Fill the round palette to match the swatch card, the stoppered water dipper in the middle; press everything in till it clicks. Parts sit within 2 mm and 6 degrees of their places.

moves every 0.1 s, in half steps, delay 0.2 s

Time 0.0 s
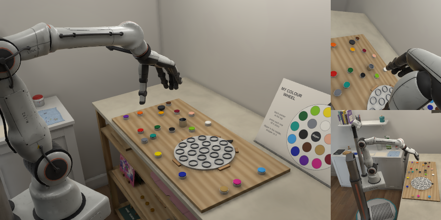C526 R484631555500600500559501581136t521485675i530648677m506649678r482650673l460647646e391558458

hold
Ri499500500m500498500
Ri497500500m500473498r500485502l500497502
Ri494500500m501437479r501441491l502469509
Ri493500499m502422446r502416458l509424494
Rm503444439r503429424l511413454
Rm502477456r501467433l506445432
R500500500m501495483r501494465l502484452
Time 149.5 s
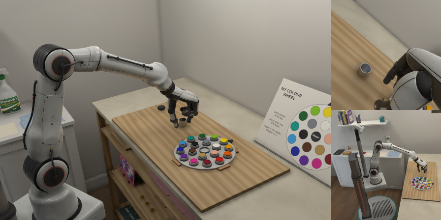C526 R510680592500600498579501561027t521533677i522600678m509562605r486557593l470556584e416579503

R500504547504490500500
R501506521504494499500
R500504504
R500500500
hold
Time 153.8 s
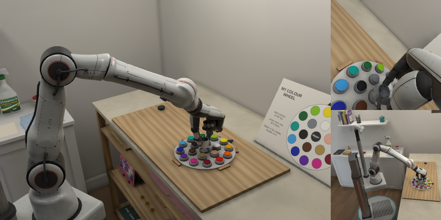C526 R529682545500600501570499571017t522540677i521592678m509564589r485561580l469559573e419577489

R500498500
hold
R499500498t500513497i502487497m500500501
R499508498t500520494i503480494
R499518498t501523493i504478493
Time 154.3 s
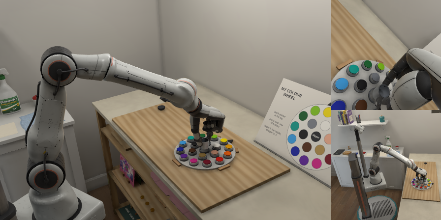C526 R529682545500600500570500571017t522540677i521592678m509564589r485561580l469559573e419577489

R500522500
R498518501t501522494i504477493
R497516499i503477493
R499522496t500525493i503475492
R499524496r500501499
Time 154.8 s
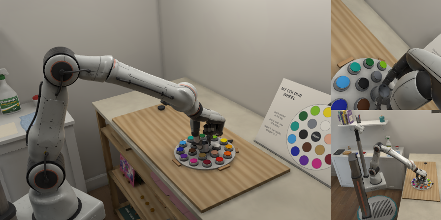C526 R529686545500600500570500571016t522541676i522591678m509564589r485561580l469559573e421577490

R497526497t502525493
R496518500t504524493i504476492
hold
Rt505523494i504477493
R497510499
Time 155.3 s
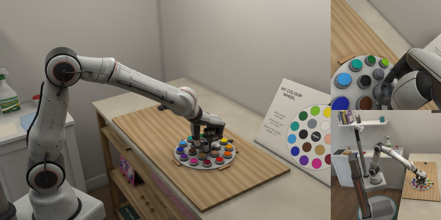C526 R530689544501600500570500571015t520541676i522591678m509564589r486561579l469559573e422578490

R497508499t503518495i502482495
R497504499t500506499i500494499
R498500501t499500500i500501500
R500498500t499499500i500501500
Rt500498500i500502500
Rt500498500i500502500
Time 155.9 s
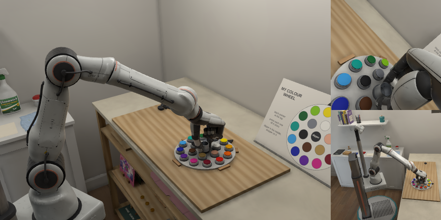C526 R530689545500600500570500571018t519539677i522593678m509564589r486561579l469559573e422578490

R497496499t501495500i500505500m500499502r500499502l500499502
R497492499t502494500i500505500m500501505r500500505l500500504
R498486501t502494500m500500507r500498505l501497507
R498484501m500496508r500497509l501499504
R498484501t501500500m500498509l501497507
R497490499t500501500r500501505
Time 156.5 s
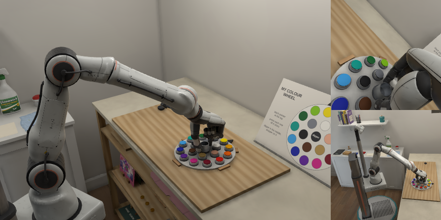C526 R530687545500600500570500571028t521532676i522599678m509563597r486559586l469557579e421578490

Rt500502500m500502505r500500503l501498504
Rm500500503r500500503l501500502
Rt500502500i500497500m500500503r500499503
Rt500507500i500494500
Rt500510500
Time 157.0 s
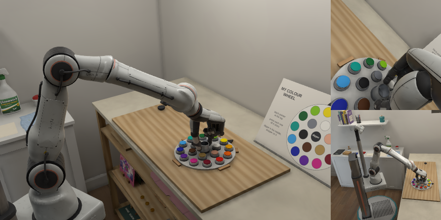C526 R529686545500600500570500571026t522534676i522599678m509562604r486558593l470555584e420577489

Rt500504500i500494500
Rt500499500i500495500
Rt500502499i500496499m500500499r500500499
R498500501t500507498i500494498m500500496r500500496l500500497
Rt501511497i501492497m500499495l501500496
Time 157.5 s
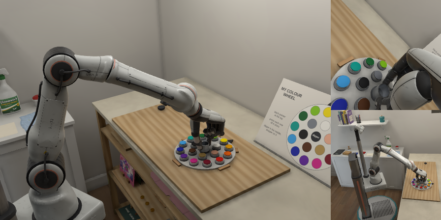C526 R530686545500600500570500571018t522538677i522592679m509562606r486557594l470556584e420577489

Rm500500495r500500496
Ri501491498m500500495r500500496l501501496
Rt500509498m500500495r500500496
Rm500500496r500501496l501501497
Rm500500496r500501496l500501497
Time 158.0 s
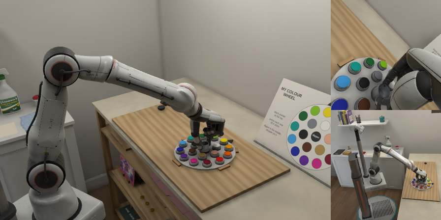C526 R529686545500600500570500571015t522541676i522592678m509562598r486557588l470556579e420577489

Rm500500496r499501496l500501497
Rm500500496r499501496l500501497
Rm500501496r499501496l500501497
hold
Rm500502498r500502498l500501498
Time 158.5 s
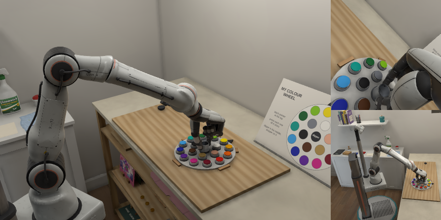C526 R529686545500600500570500571015t521541676i521592678m510562592r486558582l470558574e420577489

hold
hold
R498500501t502517496i503483495m499500501r500501501l501500501
R498502501t502527492i504474491
R497510499t503530491i505471490r499501500
R496516500
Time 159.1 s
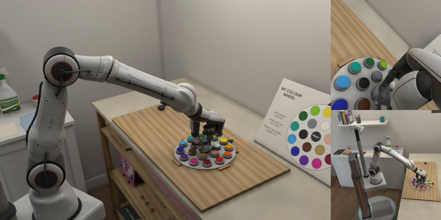C526 R529686545500600500570500571015t521541676i521591677m509564590r486561581l469559573e421577489

R495522498m500500499l500500499
R496528500
Ri504471490r500501499
R496522500
hold
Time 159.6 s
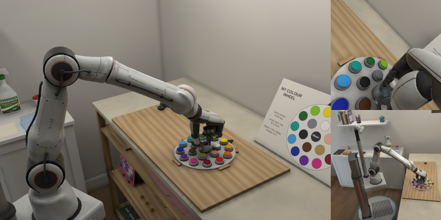C526 R529688545501600500570499571015t521541676i522591677m509564589r485561580l469559572e421578490

hold
R497504499t502515496i502485496
R500494500t501500500i500499500
R500490500t500499500i500501500
R500490500t500499500i500501500
R498488501t500499500i500502500
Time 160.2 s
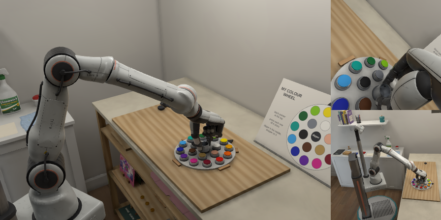C526 R529687545500600500570500571018t520539676i521592678m509564589r486562580l469559572e421578490

R498486501t500498500i500502500
R496470501t500498500i500503500
R493454511i500501500
R478462544t501495500i500505500m500499506r500497504l501498504
R464480582t501495500i500505500m500499508r500498504
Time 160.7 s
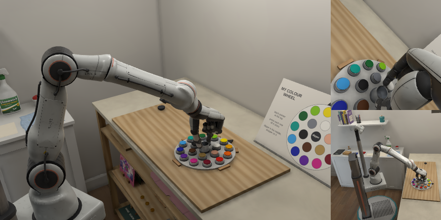C526 R528680547501600500570500571022t520537676i521596678m509564589r486561580l469559572e418577489

R456492600i500505500m500498511r500497509l501497508
R454496600m500500506r500499506l501498507
R454500600m500502505r500499503l500500505
R455498602m500500503r500500503l501500502
R455498602m500500503r500500503l501500503
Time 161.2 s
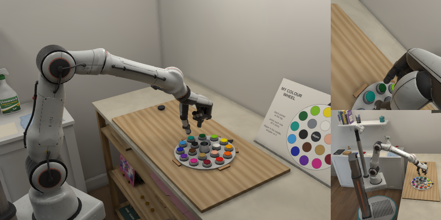C526 R518678571500600499570501571029t521532676i521601678m509562600r486558589l469556581e416577495

R452498601m500500503l501500502
R454498598503498501500m500500503r500500503l500500502
R454498600r500499502
R456498600
R454498600
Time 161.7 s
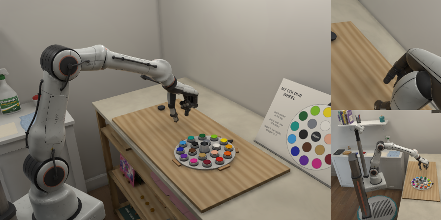C526 R506678600500600499570501571029t521532676i521602678m509562605r486558593l469556584e417579504

R455498598
R454498600
R456498600
R456498600
R457502597
